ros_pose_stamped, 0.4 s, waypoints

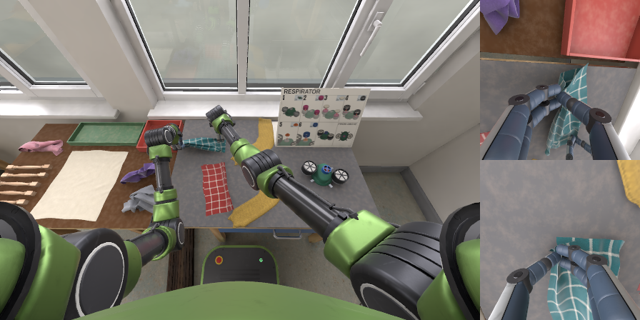R 719 110 777, -2 0 -100, -99 -12 2, 0, tips 0 -7 145, 12 3 146, -12 5 147. L 639 302 828, 26 0 -97, 97 -1 26, 0, tips 0 4 144, 12 -8 146, -12 -5 146. Base. Head 0 57. Camera 103 2 1519, 54 0 -84, 0 -100 0
right_pose: {position: {x: 0.7192, y: 0.1095, z: 0.7775}, orientation: {x: 0.748, y: -0.663, z: -0.010, w: 0.008}}
right_gripper: {position: 0.0000}
right_thumb: {thumb_x: 0.0000, thumb_y: -0.0071, thumb_z: 0.1453}
right_index: {index_x: 0.0115, index_y: 0.0030, index_z: 0.1464}
right_middle: {middle_x: -0.0115, middle_y: 0.0052, middle_z: 0.1467}
left_pose: {position: {x: 0.6386, y: 0.3025, z: 0.8283}, orientation: {x: 0.703, y: 0.699, z: 0.090, w: 0.092}}
left_gripper: {position: 0.0000}
left_thumb: {thumb_x: 0.0000, thumb_y: 0.0038, thumb_z: 0.1441}
left_index: {index_x: 0.0115, index_y: -0.0075, index_z: 0.1465}
left_middle: {middle_x: -0.0115, middle_y: -0.0047, middle_z: 0.1463}
base: {forward: 0.0000, left: 0.0000, turn_left: 0.000}
head: {pan: 0.002, tilt: 0.999}

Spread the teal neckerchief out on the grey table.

right_pose: {position: {x: 0.7111, y: 0.1067, z: 0.7842}, orientation: {x: 0.736, y: -0.677, z: -0.007, w: 0.005}}
right_gripper: {position: 0.0001}
right_thumb: {thumb_x: 0.0000, thumb_y: 0.0146, thumb_z: 0.1327}
right_index: {index_x: 0.0115, index_y: -0.0125, index_z: 0.1385}
right_middle: {middle_x: -0.0115, middle_y: -0.0121, middle_z: 0.1386}
left_pose: {position: {x: 0.6391, y: 0.3025, z: 0.8278}, orientation: {x: 0.703, y: 0.699, z: 0.090, w: 0.092}}
left_thumb: {thumb_x: 0.0000, thumb_y: -0.0161, thumb_z: 0.1332}
left_index: {index_x: 0.0115, index_y: 0.0092, index_z: 0.1383}
left_middle: {middle_x: -0.0115, middle_y: 0.0106, middle_z: 0.1385}
base: {forward: 0.0000, left: -0.0001, turn_left: 0.000}
